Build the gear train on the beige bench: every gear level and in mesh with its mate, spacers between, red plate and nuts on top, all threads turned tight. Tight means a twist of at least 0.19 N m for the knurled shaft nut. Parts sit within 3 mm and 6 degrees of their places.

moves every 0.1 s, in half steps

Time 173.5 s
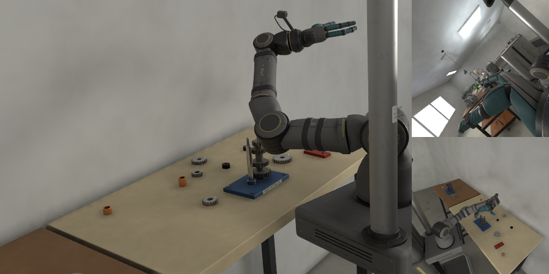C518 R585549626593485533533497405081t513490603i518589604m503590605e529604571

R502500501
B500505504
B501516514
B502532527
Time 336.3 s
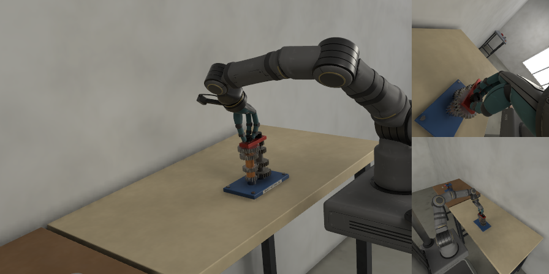C518 R513615603500600501574500568016t511524604i520552606m505554605e558558536

R501496498499644502500
R501496498499624502500t506527489
R501496498500596500500
R501496498498558499500
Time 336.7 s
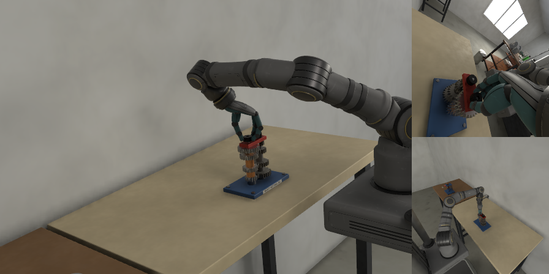C518 R513615603500600501600500501016t513525604i520553606m505554605e547567550

hold
hold
R500496500499502502500
hold
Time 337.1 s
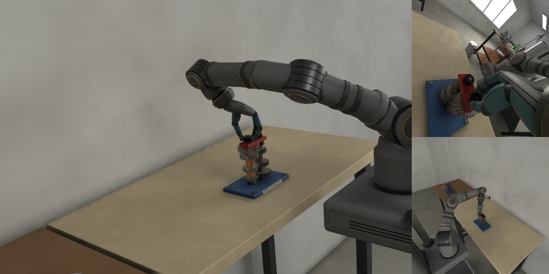C518 R513615603501600500599499488016t514525604i520553606m505554605e546569553

hold
Rt503524491i497485494m500490496
R501496498502494501500t501511497i499493498m500495498
R501494498502478501500t500499500i500501500m500501500
R501492498502454501500t500499500e518476468
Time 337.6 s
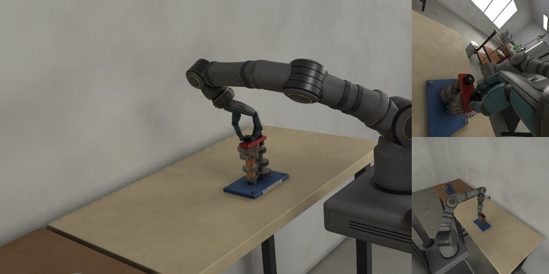C518 R513615603500600500600500491018t514524605i521554606m505554606e546568552

R502488501499418502500t500499500i500501500m500502500
R502484501500386500500t500498500i500501500m500502500
R500482503500364500500t500496500i499503500m500504500
R500482503501354498500t499494500i499506499m500506500e597418427
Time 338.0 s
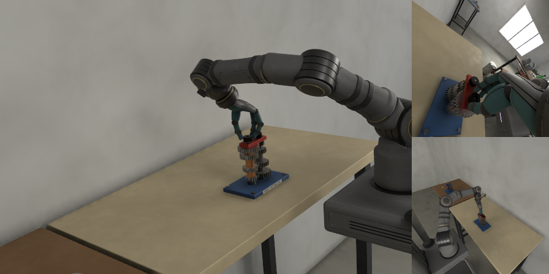C518 R513613603499600500591501542023t514521605i521557606m505557606e553561542

R500488503501352498500t499496500m500504500e615410450
R502492501501350498500i500503499e631404478
R502498501500350500500t499500500e639408511
R502498501500352500500i500499500
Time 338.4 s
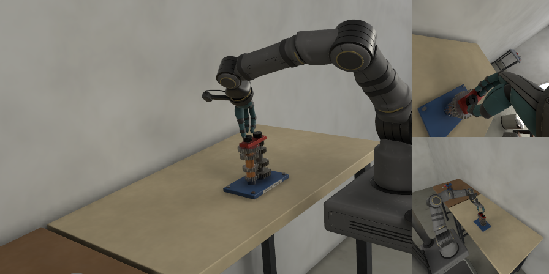C518 R513611603500600500530500595031t513517605i520562605m505561606e572546536

R500500500500356500500
R498506499500362500500e618446582
R498510499500372500500e588468566
R498508499500384500500e559482548
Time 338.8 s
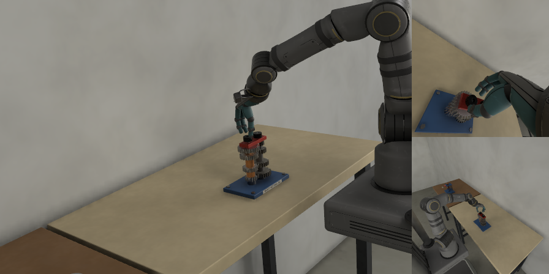C518 R513611603500600499453501588031t513518605i520561605m505561606e593536548

R499502502502394501500e541490542
R499498504502398501500
R501500506502402501500
R501498506502400501500
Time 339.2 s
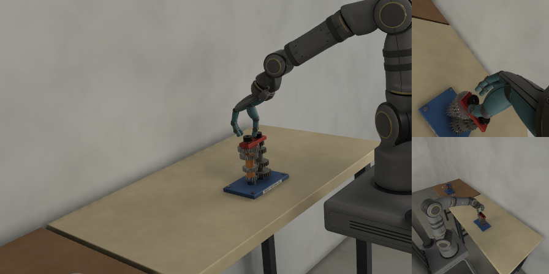C518 R513612602501600499412501548031t513518605i520561605m505561606e598535555

R499498504502388501500
R498496503502372501500
R496498502500358503500
R499498502500352503500
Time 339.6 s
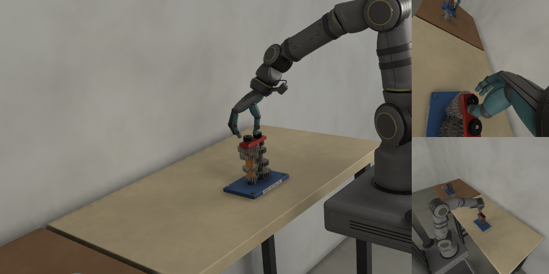C518 R513612603502600500401502483031t513518605i520561605m505561606e595536566

R500498503499352502500
R503500502499352502500
R502504501498354499500
R502510501498354499500
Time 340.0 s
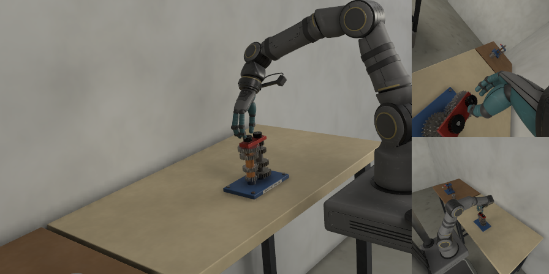C518 R513612603500600501446501416031t513518605i520561605m505561606e586542584

R502512501500354500500
R502514501500356500500
R502512501500372500500
R502508501498396499500
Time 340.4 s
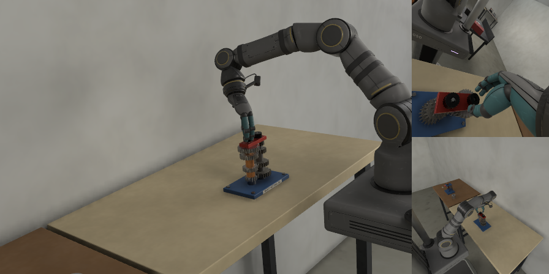C518 R513614603500600501524501403031t513518605i520561605m505561606e573554593

R500504503498432499500
hold
hold
hold
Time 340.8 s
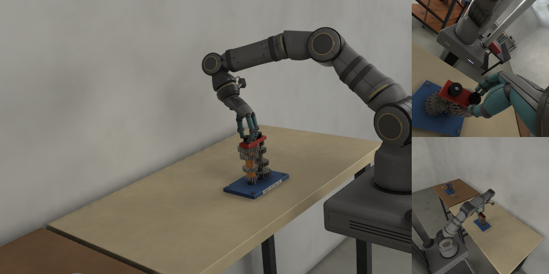C518 R513615603500600500551500414031t513518605i520561605m505561606e568558594

hold
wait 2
R502500501e497494488
Re491490479
hold
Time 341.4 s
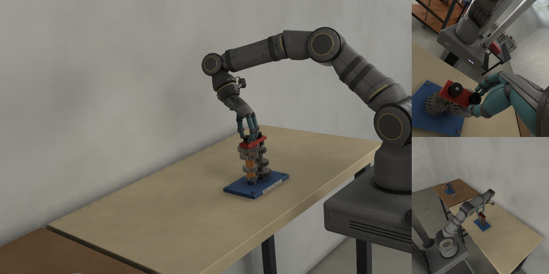C518 R513615603500600500551500414031t513518605i520561605m505561606e567557593

hold
hold
hold
hold
Rt500505500i500496500m501495500
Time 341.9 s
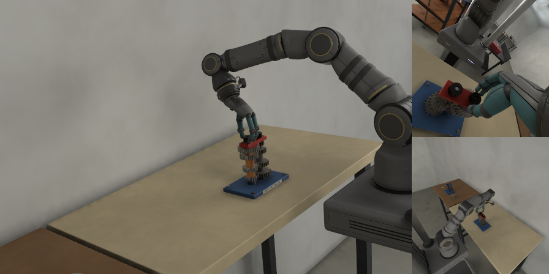C518 R513615603500600500551500414031t513518605i520561605m505561606e567557591

R502498501502502501500t500506500i500495500m501494500
Rt500506500i500495500m500494500
R503498500t500505500i500495500m500494500
R503500500500502500500t500500499i500495500m500494500
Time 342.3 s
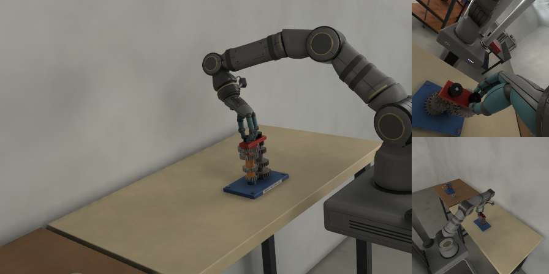C518 R513615603500600501550501414020t513522605i520555606m505554606e567556591

R503500500500506500500t500502499i500498500m500498499
R502500501500522500500t501513496i499496498m500495497
R500500503500546500500t502524493i499492497m499492496
R502498501500582500500t503530489i498488496m499488494
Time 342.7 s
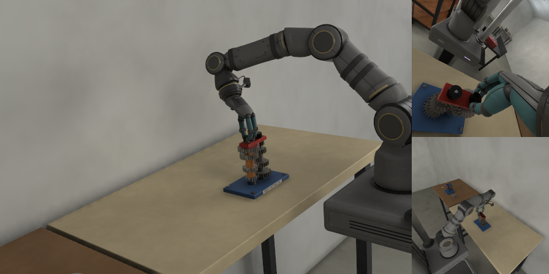C518 R513615603500600501537501407017t512524604i520554605m505553605e569555591

R500498500500616500500t504528489
R501498498500640500500i498488496m499487494e572436458
R500498500499652502500
R500498500499656502500t505527489
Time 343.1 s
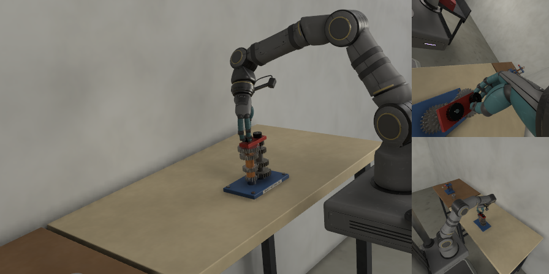C518 R513615603501600501463501407016t511524604i520553605m504552605e579546586

R500498500499656502500
R500498500500656500500
R500498500500652500500
R500498500500642500500
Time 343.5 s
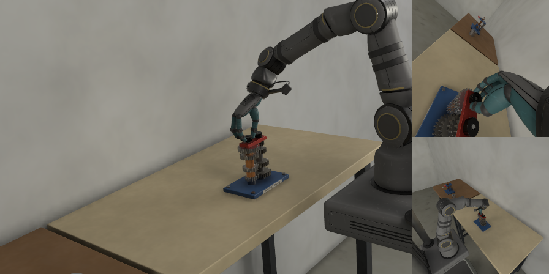C518 R513615603502600500405502468016t512524604i521553605m504552605e591537571

R500500500499628502500
R500500500500614500500
R500500500502602501500
R498498499502592501500
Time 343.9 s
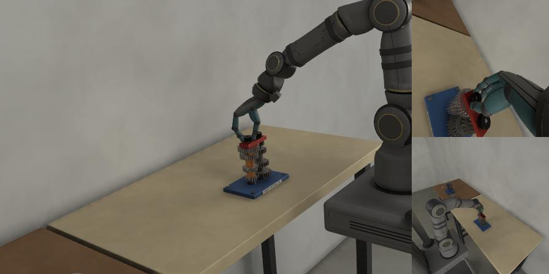C518 R513615603502600499405502532016t512525604i521554605m504553605e598535561

R498498499500586503500
R498500499502584501500
R498500499500586500500
R498500499501590498500
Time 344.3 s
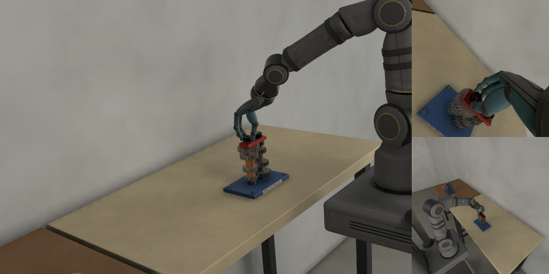C518 R513615603501600498430502572016t512525604i521554605m504553605e598535557

R498500499502598501500i497487495
R499498502503618500500
R499498502503636500500e428520586
R499498502503648500500
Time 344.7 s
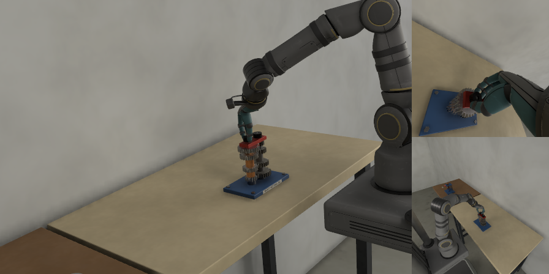C518 R513615603500600498489502599016t512525604i520555605m504553605e592536564

R499498502503654500500
R499498502503654500500
R500498503501656498500
R502500501501656498500
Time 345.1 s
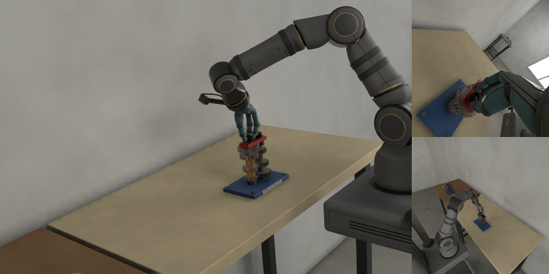C518 R513615603498600499568502573016t512525604i520554605m504553605e575544578

R502500501502648497500e416564524
R502500501501628496500e433550504
R502498501500598497500e453534491
R502498501501558498500
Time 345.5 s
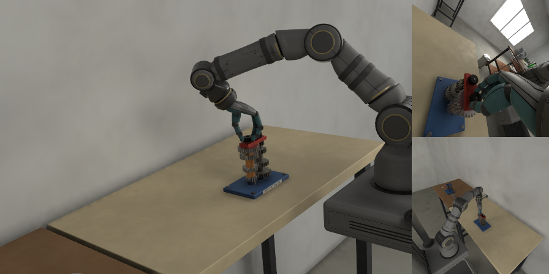C518 R513615603499600500599501513016t513525604i520554605m504553605e563553580

R502498501500528500500
hold
hold
hold
Rt502517494i499491497m501492497
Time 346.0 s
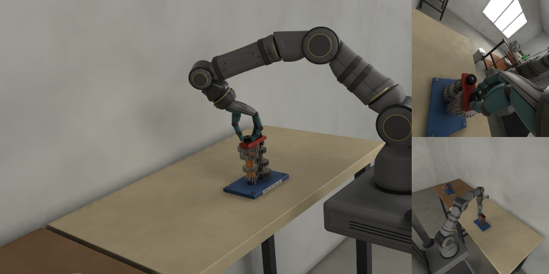C518 R513615603499600500600501505016t513525604i520554605m504553605e562554580

R502498501500494500500t500504499i500498499m500498499e500496490
R502496501500478500500t500499500i500501500m500501500e504488481
R502494501500456500500t500499500i500502500m499501500
R502490501500420500500t500499500i500502500m500502500
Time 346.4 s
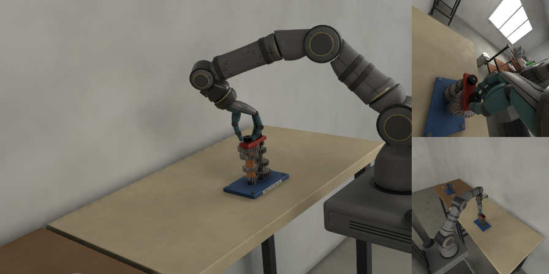C518 R513615603499600500598501519021t513522605i520556605m503554605e562553577

R502486501500388500500t500498500i500502500m500502500
R502484501500366500500t500495500i500505500m500506500
R502484501500356500500m501506500
R502488501500354500500t500497500i500502500m501504500
